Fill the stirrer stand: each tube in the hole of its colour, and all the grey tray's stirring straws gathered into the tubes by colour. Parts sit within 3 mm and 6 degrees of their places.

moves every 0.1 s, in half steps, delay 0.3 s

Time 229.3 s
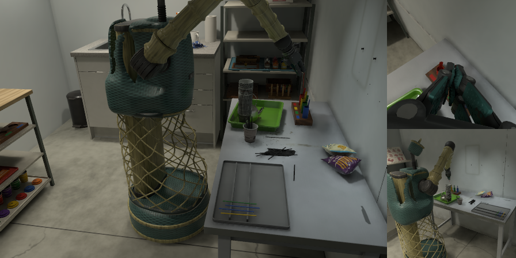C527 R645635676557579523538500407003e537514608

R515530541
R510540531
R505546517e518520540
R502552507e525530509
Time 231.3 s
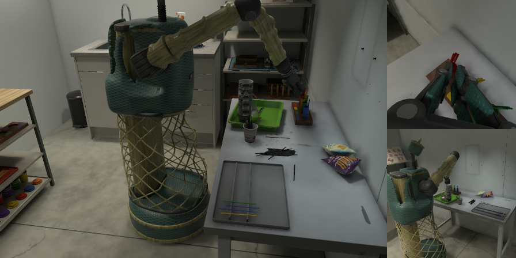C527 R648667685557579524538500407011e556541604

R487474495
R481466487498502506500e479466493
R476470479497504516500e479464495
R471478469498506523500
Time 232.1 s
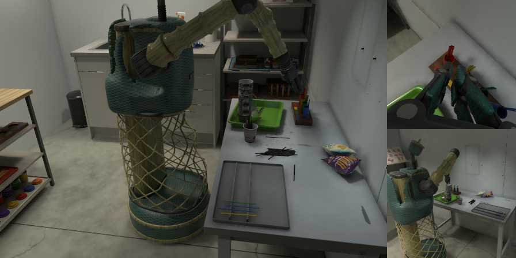C527 R642660679548585520534503406011e551534602

R452498401498506525500e471520395
R453500399496506522500e468518404
R454502395496506522500e466518410
R455504393496506522500e464516415
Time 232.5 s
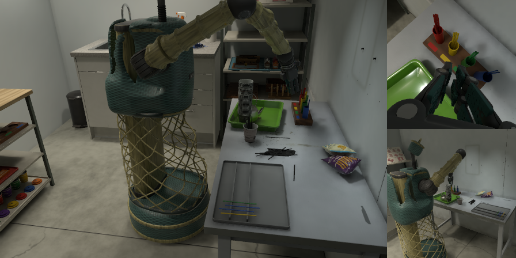C527 R632658661532593518529508405011e546536581

R456506396497506520500e462516421
R458506396497504520500e460516427
R456508396497504520500e459516430
R459508394498504518500e456514432
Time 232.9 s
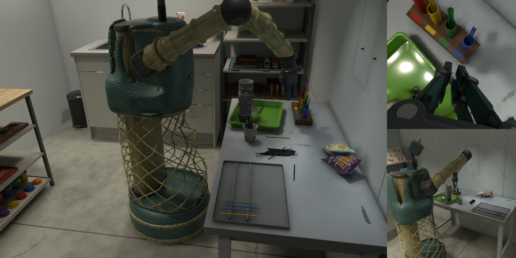C527 R621658636517598515522511403011e537540557

R459510394496504518500e457514436
R459510394496506518500e455516440
R458510396496506518500e454516444
R459510394498504516500
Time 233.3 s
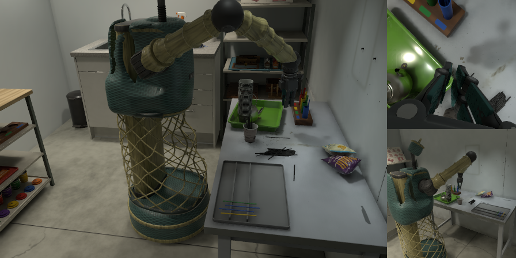C527 R613659617506599513519512403011e529542546

R459512394497504516500
R459512394496504518500e458514456
R460512397496504518500e458518456
R460512397497504516500e459518460
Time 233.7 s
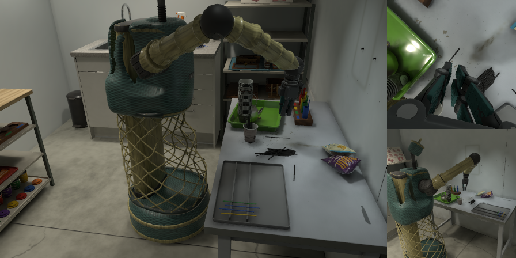C527 R602662592493599512513513402011e517546531

R458514396497504516500e461514465
R459512394497504516500e463516466
R461512395497504516500e466516469
R461514395496504518500e469518472
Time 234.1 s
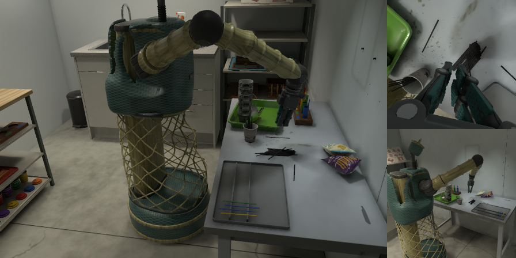C527 R595664572483598511510513401011e510549524

R460514397496504518500e473520476
R460516397496504518500
R460514397497504516500
R460514397496504518500e483518483
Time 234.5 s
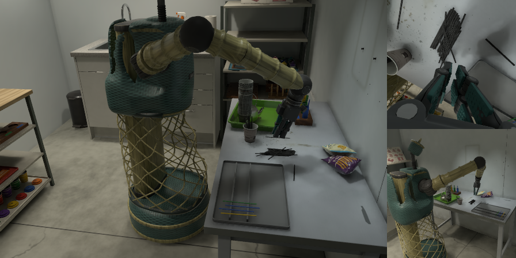C527 R585667547471595511504512401011e500553515

R460516397496504518500e487524483
R460518397498504518500e490524486
R460516397497506520500e495522490
R459516399495506520500e501524492
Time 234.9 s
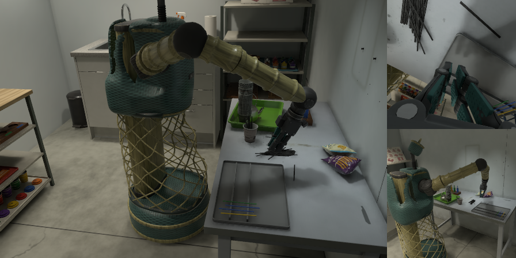C527 R576670525459591511500512401011e495558511

R459516399495504520500e508524494
R459516399495504521500e514528496
R459518399496506524500e520536498
R460520403495506526500e527542501
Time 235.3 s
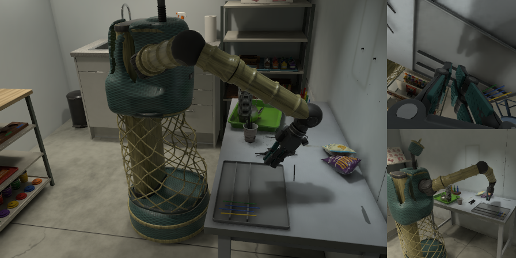C527 R567674503448584512494510401011e495563509

R460520410494506528500e535546504
R465518424494506528500e540548508
R470516441494504528500
R476512460495504526500
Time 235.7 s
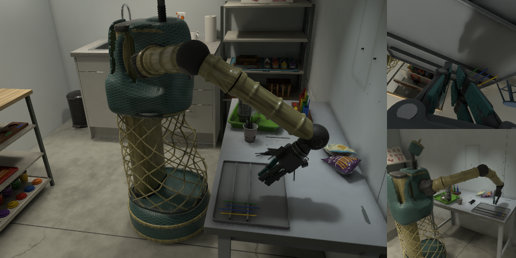C527 R558678482434574513488507401011e500572508

R483510477496504524500e551528524
R491506490496504518500e546516525
hold
R500498500
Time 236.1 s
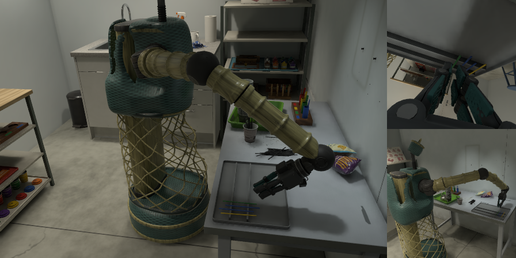C527 R552681472422560515482502402011e509580512

R500500500
R501500503
R496508505
R485520505
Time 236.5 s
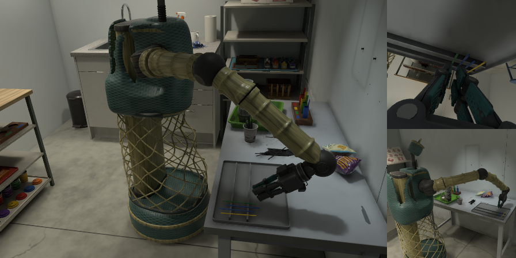C527 R552681471420558515482500402011e512581513

R479530505
R480532502
R487526502
hold
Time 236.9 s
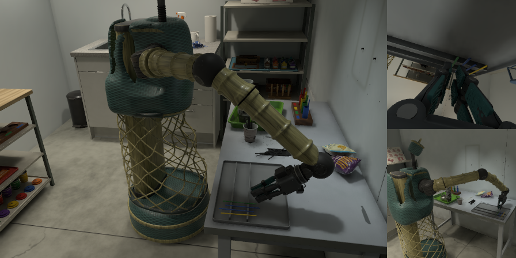C527 R550684472420558515482500402011e511581513

hold
hold
hold
R499500502500500500496
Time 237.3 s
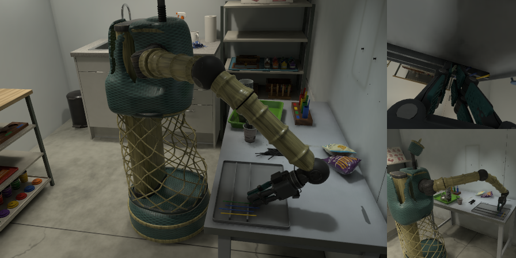C527 R548689472420557515482500402011e511583512

hold
hold
hold
hold
hold
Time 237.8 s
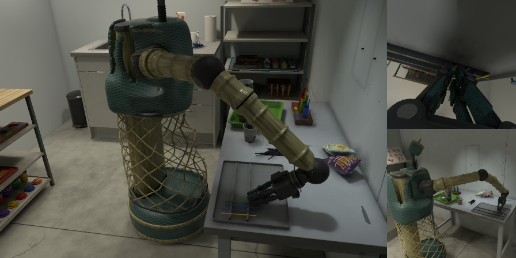C527 R548689472420558515482500402004e511583512

R500482500
R501466503501498498500
R504460508501496490500
R509464518501494479500
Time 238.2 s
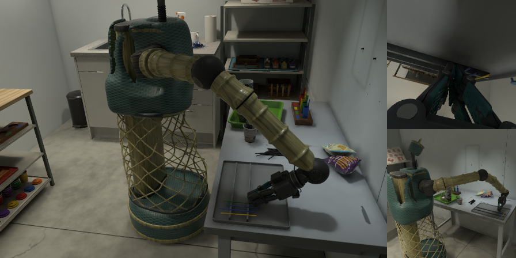C527 R548688472420557515482500402003e510582512

R515466531503494473500e446444483
R521464548504494472500e444444485
R530462566504492472500e446440492
R537458583502492471500e453440496
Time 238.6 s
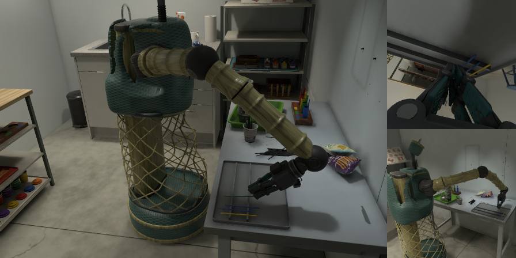C527 R549681475426566513485503401003e506574511

R538460592504494472500e452446498
R539462594506494472500e462456499
R540466597504494476500e471462503
R541468599504496478500e481466506
